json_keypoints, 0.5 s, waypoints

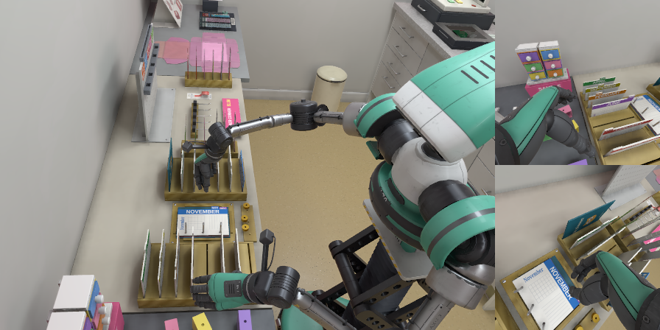R 550 -305 79, -2 41 -91, 34 -86 -39, 14, tips 15 32 125, 24 60 126, 6 61 125, -10 40 65, -21 39 60. L 547 114 171, 0 -56 -83, -100 0 -1, 96, tips 15 12 123, 21 -106 124, 4 -106 125, -13 -107 122, -28 -104 102. Base. Camera 640 632 1001, -18 -73 -65, -98 16 9
{"right": {"points": [552.3, -353.8, 188.1, 544.7, -290.2, 85.2, 556.0, -319.1, 72.1], "thumb": [14.9, 32.1, 124.7], "index": [23.5, 60.5, 125.5], "middle": [5.9, 61.2, 125.0], "ring": [-9.6, 39.5, 64.9], "little": [-21.4, 39.1, 59.5]}, "left": {"points": [546.6, 181.3, 270.2, 489.2, 114.4, 170.2, 605.2, 114.1, 171.1], "thumb": [15.0, 12.0, 123.1], "index": [21.1, -105.7, 124.2], "middle": [4.0, -106.2, 125.3], "ring": [-12.6, -106.9, 121.5], "little": [-28.1, -104.4, 102.2]}, "base": [0.0, 0.0, 0.000]}

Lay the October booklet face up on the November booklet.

{"right": {"points": [584.4, -414.3, 245.9, 573.4, -370.8, 133.3, 595.1, -395.8, 126.6], "thumb": [14.5, 31.6, 124.7], "ring": [-9.6, 40.1, 65.7], "little": [-21.1, 39.1, 59.5]}, "left": {"points": [546.6, 181.1, 270.1, 489.2, 114.3, 170.1, 605.2, 114.1, 171.0]}, "base": [-0.1, 0.1, 0.000]}
